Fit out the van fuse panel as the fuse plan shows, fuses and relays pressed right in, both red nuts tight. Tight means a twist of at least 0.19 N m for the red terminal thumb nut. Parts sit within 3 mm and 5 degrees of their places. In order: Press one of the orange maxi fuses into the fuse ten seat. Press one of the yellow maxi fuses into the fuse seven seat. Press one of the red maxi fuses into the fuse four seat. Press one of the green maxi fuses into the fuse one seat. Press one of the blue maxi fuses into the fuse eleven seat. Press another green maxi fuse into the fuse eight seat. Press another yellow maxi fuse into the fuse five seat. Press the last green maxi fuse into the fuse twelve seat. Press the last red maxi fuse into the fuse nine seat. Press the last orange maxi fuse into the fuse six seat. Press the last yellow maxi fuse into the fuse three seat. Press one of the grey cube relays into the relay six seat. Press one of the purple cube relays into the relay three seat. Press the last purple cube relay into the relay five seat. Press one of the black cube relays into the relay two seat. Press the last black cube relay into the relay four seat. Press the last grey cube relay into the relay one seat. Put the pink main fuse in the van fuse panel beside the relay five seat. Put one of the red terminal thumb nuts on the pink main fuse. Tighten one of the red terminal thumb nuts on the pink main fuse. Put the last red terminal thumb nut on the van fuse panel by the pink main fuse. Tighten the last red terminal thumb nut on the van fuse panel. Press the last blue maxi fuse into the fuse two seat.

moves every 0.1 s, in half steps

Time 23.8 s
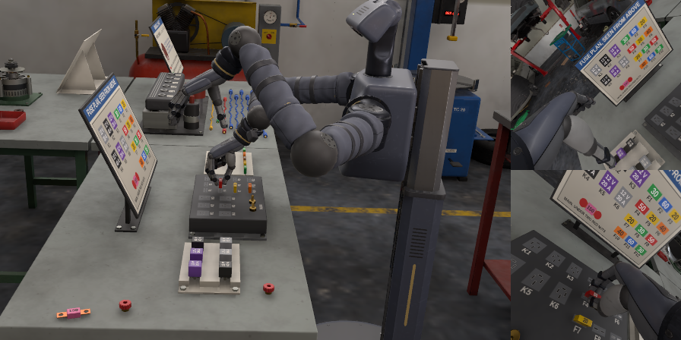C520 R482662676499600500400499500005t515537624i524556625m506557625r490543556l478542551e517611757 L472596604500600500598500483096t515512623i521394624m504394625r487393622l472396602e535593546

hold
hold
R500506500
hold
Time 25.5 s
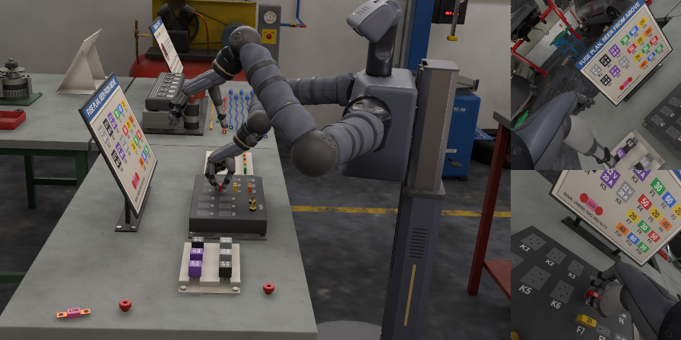C520 R482665676499600500400499501004t515537624i524556626m507557625r490543556l478541551e517613757 L472596604500600500598500483096t515512623i521394624m504394625r488393622l472396602e535594546

R502494500t500498500i500503500m500503500
R502482502t500497499i500504499m500504499
R503470510t500493500i500509500m500507500r500499502l500499501
R510468537t500494500r500496504l501498505
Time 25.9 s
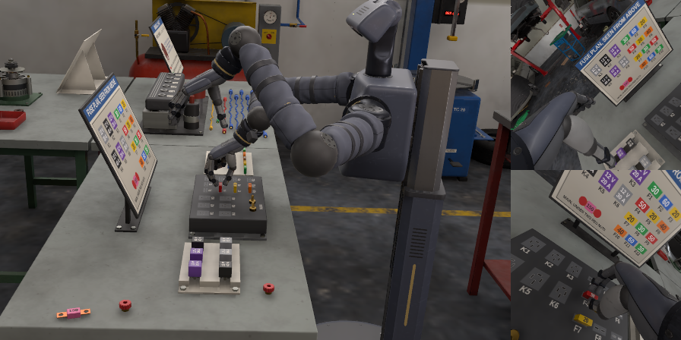C520 R482662677499600500400499501011t514534624i524559625m507560624r490543556l478541551e517611758 L472595604500600500598500483096t515512623i521394624m504394625r487393622l472396602e535593546

R519470566i500505500r500499505
R525480588500498500500r500499503
R528494596500496500500r500501504l500500502
R526500598502496498500t501499501l500500502
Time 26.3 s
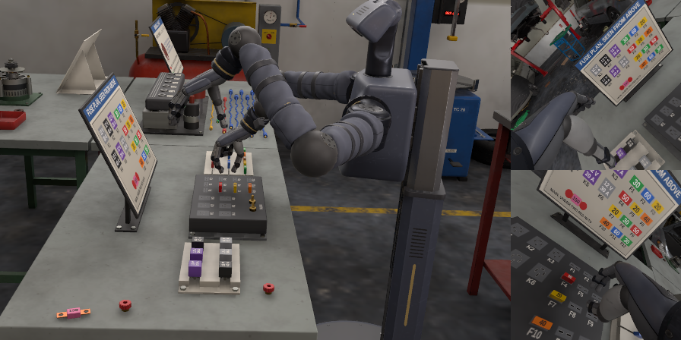C520 R487657692499600500400499500021t514529624i524565625m507565625r490541561l479539556e525607775 L472596604500600500598500483096t515512623i521394624m504394625r487393622l472396602e535593546

R526500598502496498500r500501503
R528500598i499500500r500500502l500500502
R528500600500496500500
R528500600500496498500r500499501l500500502
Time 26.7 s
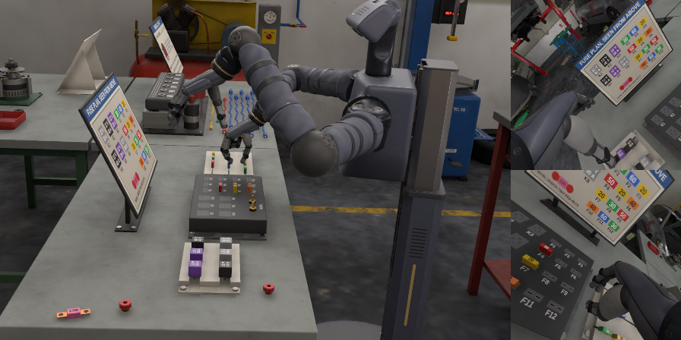C520 R494657716499600500400499497022t515528625i524566625m507565625r490541565l478539558e543606794 L472596604500600500598500483096t515512623i521394624m504394625r487393622l472396602e535593546

R526502594500496498500r500499501l501500501
R522504580
R519506566
R512510543r500500501
